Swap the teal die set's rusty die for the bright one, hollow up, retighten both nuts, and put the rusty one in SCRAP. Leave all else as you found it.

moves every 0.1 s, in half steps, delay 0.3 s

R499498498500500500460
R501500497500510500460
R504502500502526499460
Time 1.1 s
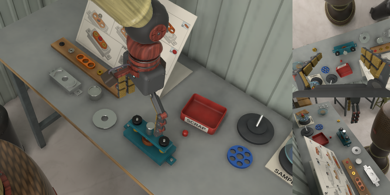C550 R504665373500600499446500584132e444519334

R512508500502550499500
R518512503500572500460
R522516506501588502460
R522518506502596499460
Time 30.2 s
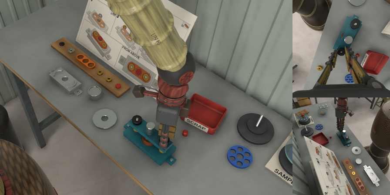C550 R521695376500600500504500600027e470538346

R497496495498390501500
R497494495498390501500
R497494495500390500500
R496494493500390500500
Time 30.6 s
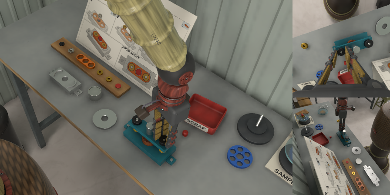C550 R521695376500600500429500571027e470538346

R498494492500390500500
R499494494497390499500
R499494494497390499500
R499494494499390498500
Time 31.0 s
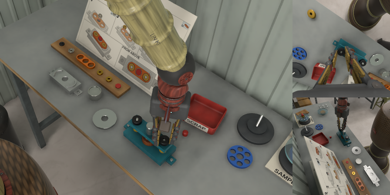C550 R520695376500600501400500495027e470538346

R500494493500390500500
R500492493500392500500
R501490495499396498500
R501488495499396498500
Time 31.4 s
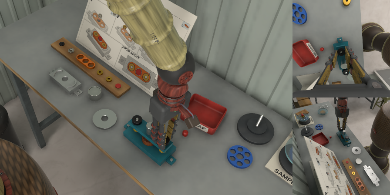C550 R520695376499600500436500423027e470538346

R500490496499404498500
R501494497500440500500
hold
hold
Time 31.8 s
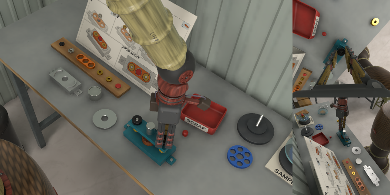C550 R520694375499600500509500400027e469538346

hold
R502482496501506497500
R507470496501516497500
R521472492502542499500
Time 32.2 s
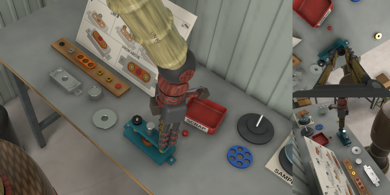C550 R520694375499600500527500404027e469538346

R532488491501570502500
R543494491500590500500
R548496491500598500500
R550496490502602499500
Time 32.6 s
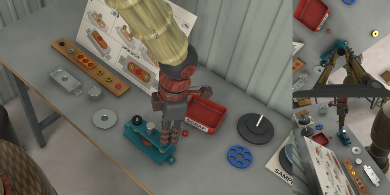C550 R524690375500600500496500400029e469536344

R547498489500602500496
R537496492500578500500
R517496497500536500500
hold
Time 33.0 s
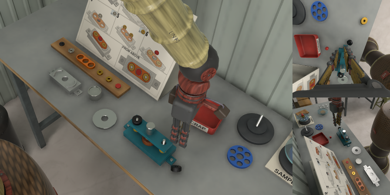C550 R535690373500600500428500430018e475539343

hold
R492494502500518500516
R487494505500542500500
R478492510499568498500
